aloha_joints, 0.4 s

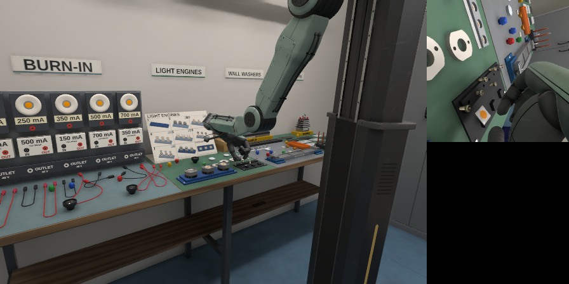R joints 60 22 64 -45 -107 61, 171 -450 843, -38 43 -82, -75 -66 0, 10, tips 22 36 128, 24 77 131, 8 52 89, -13 48 80. Torso joints 750. Base. Camera 400 723 1233, -6 -97 -24, -100 6 2
[1.053, 0.383, 1.123, -0.794, -1.861, 1.068, 0.08, 0.022, 0.036, 0.128, 0.024, 0.077, 0.131, 0.008, 0.052, 0.089, -0.013, 0.048, 0.080, 0.750, 0.000, 0.000, 0.000]

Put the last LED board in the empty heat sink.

[1.093, 0.481, 0.901, -0.778, -1.854, 1.185, 0.09, 0.022, 0.036, 0.129, 0.024, 0.077, 0.131, 0.008, 0.052, 0.089, -0.013, 0.048, 0.080, 0.750, 0.000, 0.000, 0.000]
